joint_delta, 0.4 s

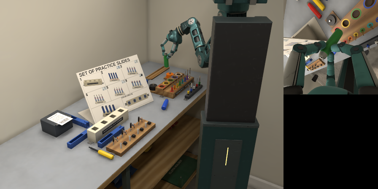R joints -17 33 95 51 -91 146, 504 277 249, -9 35 -93, -29 -90 -31, 18, tips 0 -22 152, 8 5 146, -17 10 152. Torso joints 804. Base. Camera -1316 272 922, 88 8 -46, 8 -100 -2

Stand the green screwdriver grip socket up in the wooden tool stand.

R589590290543589590485t500513494i499499500m514488492 B500500500
